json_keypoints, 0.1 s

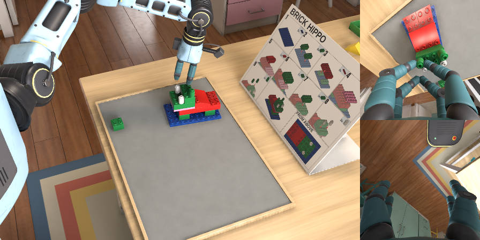R 413 -322 347, 0 0 -100, 0 100 0, 112, tips 19 -66 131, 19 66 131, -19 66 131, -19 -66 131. L 271 628 132, -19 -2 -98, 18 -98 -1, 10, tips 19 13 130, 19 -13 131, -19 -6 130, -19 5 130. Base. Camera 584 -304 913, -23 68 -70, 94 33 0
{"right": {"points": [412.4, -322.0, 466.7, 412.8, -387.8, 346.6, 412.6, -256.1, 346.7], "thumb": [18.6, -65.9, 131.2], "index": [18.6, 65.7, 131.2], "middle": [-18.6, 65.7, 131.2], "ring": [-18.6, -65.7, 131.2]}, "left": {"points": [293.8, 630.7, 249.7, 273.9, 613.7, 131.6, 268.7, 643.1, 132.0], "thumb": [19.1, 12.9, 130.1], "index": [18.6, -13.1, 130.7], "middle": [-18.6, -6.0, 130.3], "ring": [-18.6, 4.6, 130.4]}, "base": [0.0, 0.0, 0.000]}

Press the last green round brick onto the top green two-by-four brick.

{"right": {"points": [412.3, -321.9, 466.7, 412.7, -387.7, 346.7, 412.5, -256.0, 346.8]}, "left": {"points": [274.7, 625.9, 249.6, 269.4, 617.6, 129.6, 265.8, 637.4, 130.1], "thumb": [19.1, 1.3, 125.0], "index": [18.6, 6.1, 121.8], "middle": [-18.6, 11.0, 121.0], "ring": [-18.6, -13.3, 120.2]}, "base": [-0.1, 0.0, 0.000]}
